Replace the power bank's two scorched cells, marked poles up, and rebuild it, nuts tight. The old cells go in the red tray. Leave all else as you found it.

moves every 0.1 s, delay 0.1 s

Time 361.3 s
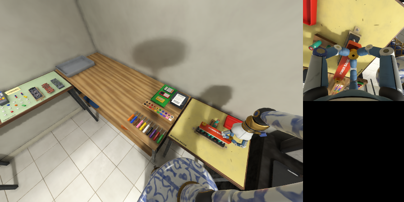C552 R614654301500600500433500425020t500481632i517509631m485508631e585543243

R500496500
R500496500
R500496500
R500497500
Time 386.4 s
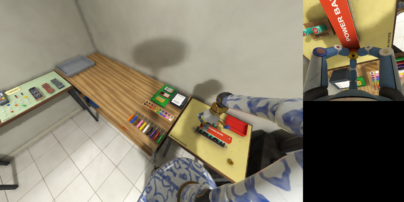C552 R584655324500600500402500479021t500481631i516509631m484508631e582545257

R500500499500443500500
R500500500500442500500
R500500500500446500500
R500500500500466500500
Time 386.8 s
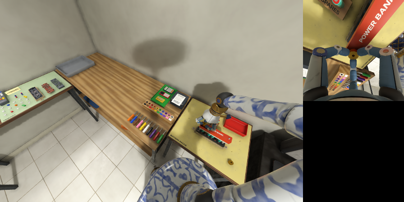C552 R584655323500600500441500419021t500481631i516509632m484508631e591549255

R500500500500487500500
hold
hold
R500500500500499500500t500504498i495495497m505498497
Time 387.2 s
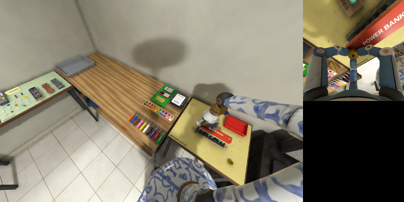C552 R584655323500600500468500405021t500481631i516509632m485508631e594551254

Rt500501499i498498499m502499499
R500500500500506500500t500499500i501500500m499500500
R500500500500518500500t500499500i501501500m499501500
R500500500500535500500t500498500i502501500m499501500
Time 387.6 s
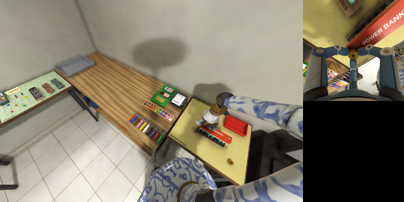C552 R584655323500600500463500407023t500480632i517509632m483509632e594551254

R500500500500549500500t500498500m498501500
R500500500500556500500t500498500
R500500500500558500500i501501500m498501500
R500499500500557500500i501501500m498501500
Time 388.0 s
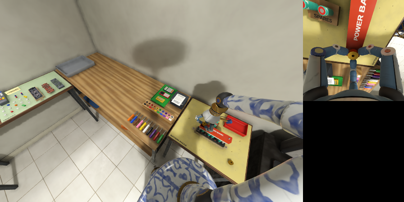C552 R584655323500600500417500445027t500478632i519510632m482510632e587547256

R500499500500557500500t500499501m498501501
R500499500501558500500m499501501
R500500500501558500500
R500500500500557500500
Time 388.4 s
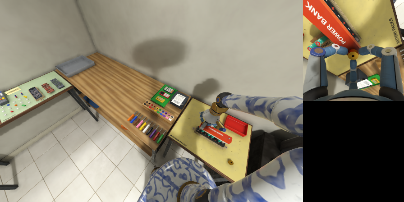C552 R584655323500600500406500535030t500476632i520511632m480511632e579544258

R501500500500557501500
R500499500500557500500
R500499500500557500500i501501501
R500500500500558500500
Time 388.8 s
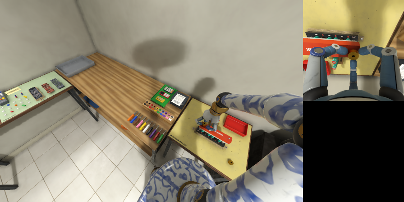C552 R584655323500600500463500593030t500476633i520511632m480511633e574543260

R500500500500558500500
R500499500500557500500
R500499500501557500500
R500500500501558500500
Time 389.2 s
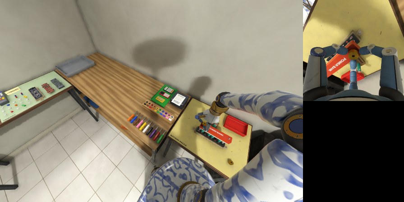C552 R584655324500600500544500590031t500476633i520512633m480511633e569542262

R500500499500558500500
R500500500500558501500
R500500500500557500500e495500502
R500500500500557500500
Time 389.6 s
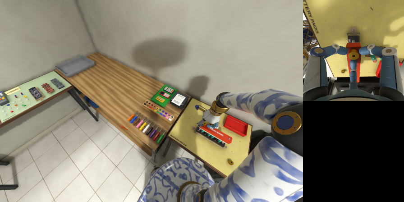C552 R584655324500600500596500527031t500476633i520512633m480511633e565541263

R500500500500557500500
R500499500501558500500
R500499500501558500500
R500499499500557500500
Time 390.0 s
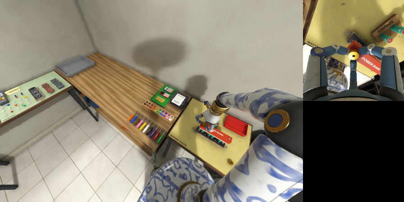C552 R584655324500600500590500456031t500476633i520512633m480511633e562541264

R500500500500553500500
R500500500500534500500
R500500500500513500500
hold
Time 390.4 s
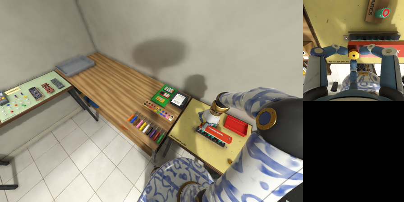C552 R584655324500600500538500408031t500476633i520512633m480511633e559541265

hold
R500500500500498500500t500503500i497498500m503499500
R500500500500497500500t500505500i495497500m505498500
R500500500500496500500t500505500
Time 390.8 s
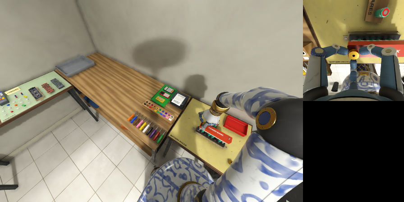C552 R584655324500600500539500408028t500478633i519511633m481511633e559541265

R500499499500496500500t500504500i495497500m504497500
R500499499500494500500t500499500i499499499m501499500
R500500500500489500500t500501498i496497496m504498497
R500500500500471500500t500504496i492496494m508497494
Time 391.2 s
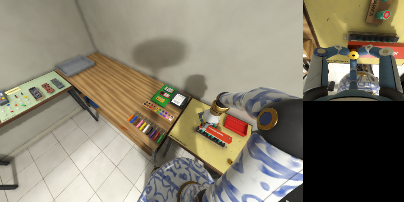C552 R584655323500600500547500412023t500480633i517510634m483509633e559541265

R500500500500453500500t500507496i490494494m510496494
R500499500500444500500t500506497
R500499500500443500500
R500499500500442500500
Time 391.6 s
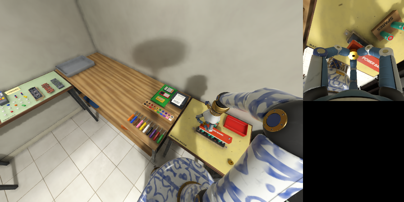C552 R584655323500600500591500459020t500482632i516509633m485509632e561541264

R500499500500442500500
R500499500500443500500
R499500500500443500500
R499500500500442500500
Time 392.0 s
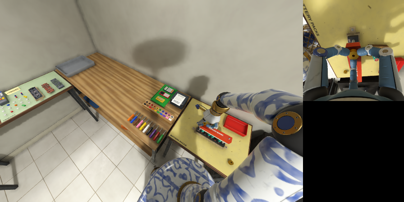C552 R584655323500600500595500530020t500482632i516509633m485509632e565541263

R500499500500442500500
R499499500500442500500e513501496
R499500500500442499500
R500500500500442499500
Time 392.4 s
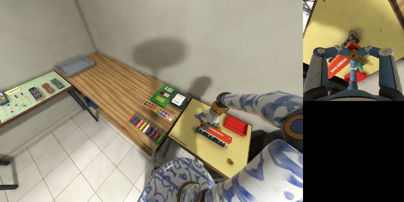C552 R584655323500600500531500595020t500482632i516509633m484509632e569542261

R499500500499442500500
R500500500499442500500
R500500500500443500500
R499500499500443500500
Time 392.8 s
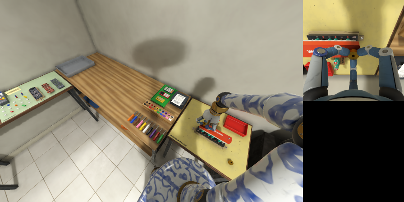C552 R584655324500600500450500587020t500481632i515509633m484509632e574543260

R500500499500442500500
R500500500500442500500
R500500500500443499500
R500500500500442499500e518507494
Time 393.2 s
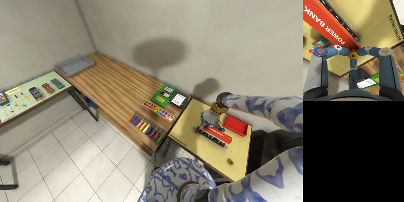C552 R584655324500600500402500521020t500481632i516509633m484509632e579544258

R500500500500442500500
R500500500500443500500
R500500500500442500500
R500500500500442500500
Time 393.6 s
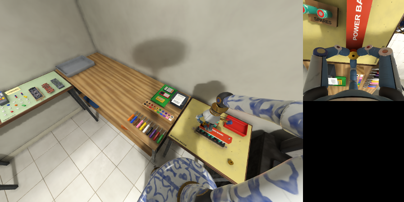C552 R584655324500600500413500451020t500481632i516509633m485508632e586547256

R500500500500446500500
R500500500500466500500
R500500500500487500500
hold
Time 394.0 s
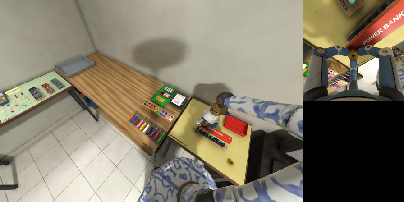C552 R584655323500600500468500405020t500481632i516509633m485509632e593551254

hold
R500500500500499500500t500504498i494496496m507497496
Rt500501500i498498499m502499499
R500500500500506500500t500499500i501500500m499500500
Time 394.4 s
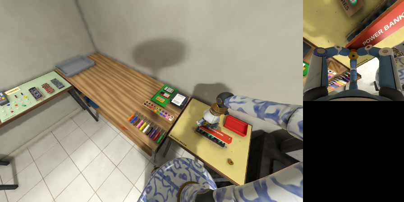C552 R584655323500600500469500405021t500481632i516509633m484509632e594551254

R500500500500518500500t500499500i501501500m499501500
R500500500500535500500t500498500i501501500m499501500
R500500500500549500500t500497500i501502500m498501500
R500500500500556500500t500497500i502502500m497501500
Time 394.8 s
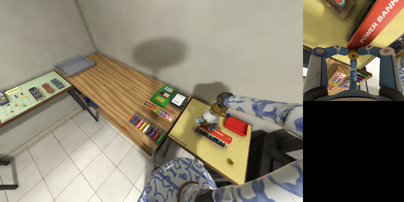C552 R584655323500600500438500422025t500479632i518510633m483510633e591549255

R500500500500558500500
R500499500500558500500i502501500m498501500
R500499500500558500500
R500499500500558500500
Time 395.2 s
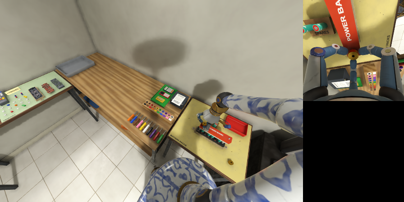C552 R584655323500600500401500483030t500477632i519511633m480511633e583545257

R500500500500557500500
R500500500500557500500
R500500500500557500500
R500499500500558500500
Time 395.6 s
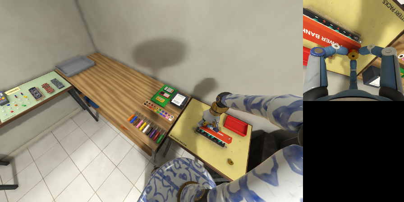C552 R584655323500600500428500570031t500477632i520512633m480511633e576543259

R500499500500558500500
R500500500501557500500
R500500500501557500500
R500499500500558500500
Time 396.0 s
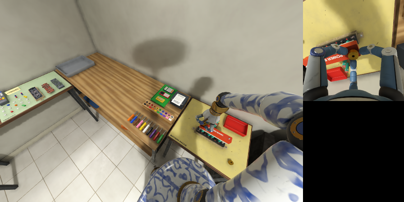C552 R584655324500600500504500600031t500477632i520512633m480511633e571542261

R500499500500558500500
R500500500500557500500
R500500499500557500500e495499502
R500500499500557500500
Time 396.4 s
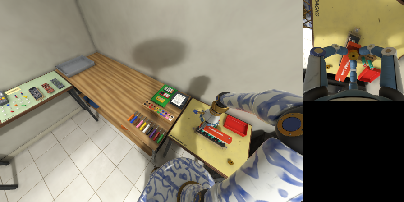C552 R584655324500600500570500572031t500477632i520512633m480511633e566541262

R501500499501558500500
R500500500501558500500
R500499500500558500500
R500499501500557500500
